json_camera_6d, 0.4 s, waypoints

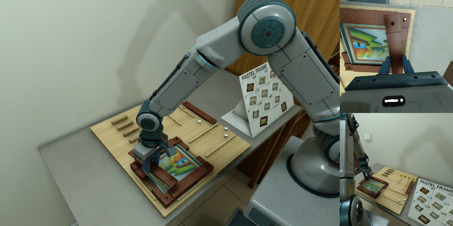R -62 180 761, -4 78 63, -65 46 -61, 33. Base. Camera 731, 4 -77 -63
{"arm": {"position": [-0.062, 0.180, 0.761], "rotation": [0.758, 0.434, -0.488, -0.652, 0.456, -0.606], "gripper": 0.033}, "base": [0.000, 0.000, 0.000]}

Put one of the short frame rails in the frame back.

{"arm": {"position": [-0.068, 0.207, 0.753], "rotation": [0.659, 0.493, -0.568, -0.751, 0.393, -0.531], "gripper": 0.000}, "base": [0.000, 0.000, 0.000]}
